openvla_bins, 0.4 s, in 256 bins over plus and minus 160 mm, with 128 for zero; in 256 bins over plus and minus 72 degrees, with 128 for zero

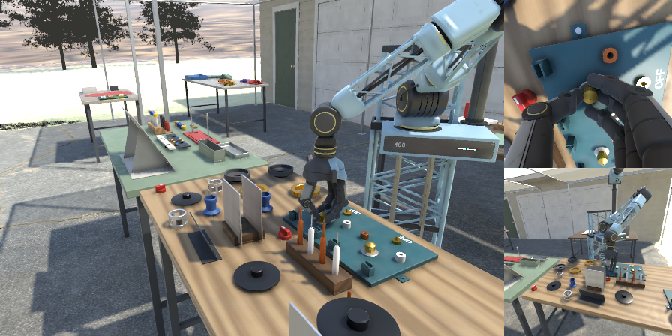R 204 132 993, 3 94 34, 97 -11 22, 18, tips 0 -18 176, 30 7 174, 0 23 179, -30 5 174. Base. Camera 1362, -3 -94 -33

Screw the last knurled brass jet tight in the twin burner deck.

128 128 128 128 128 127 28 128 112 135 128 129 128 128 144 133 128 129 128 128 128 128
